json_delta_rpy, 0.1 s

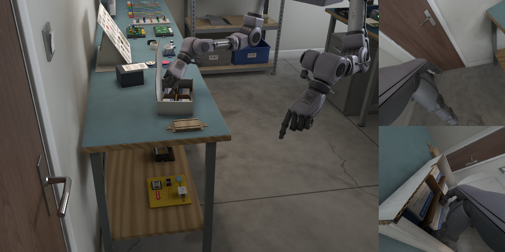R 583 -258 39, 39 -32 -86, 72 69 7, 46, tips 13 6 124, 24 89 126, 5 45 63, -12 43 56, -28 40 51. L 593 425 146, 0 0 -100, -100 0 0, 71, tips 15 12 123, 26 -104 124, 5 -44 76, -11 -40 69, -27 -37 64. Base. Camera 1511 1015 771, -55 -67 -51, -77 63 0

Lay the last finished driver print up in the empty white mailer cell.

{"right": {"grip": 0.32, "thumb": {"thumb_x": -0.4, "thumb_y": -1.1, "thumb_z": 0.2}}, "left": {"grip": 0.73, "thumb": {"thumb_x": 0.0, "thumb_y": -1.4, "thumb_z": 0.5}, "index": {"index_x": -0.5, "index_y": 4.0, "index_z": 0.5}, "ring": {"ring_x": -0.3, "ring_y": -1.1, "ring_z": -1.6}, "little": {"little_x": 0.2, "little_y": -0.1, "little_z": -2.3}}}
